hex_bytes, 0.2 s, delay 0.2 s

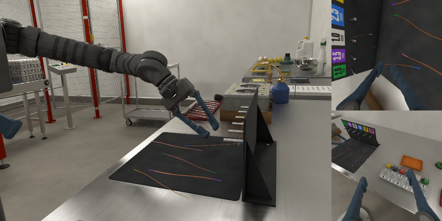R -245 107 336, 76 65 2, 17 -17 -97, 124. L 115 247 727, 64 73 -25, -68 69 27, 22. Camera 299, -1 25 97, 100 5 0

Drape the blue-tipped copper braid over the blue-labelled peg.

80080080080080080000080085785F800800800D28
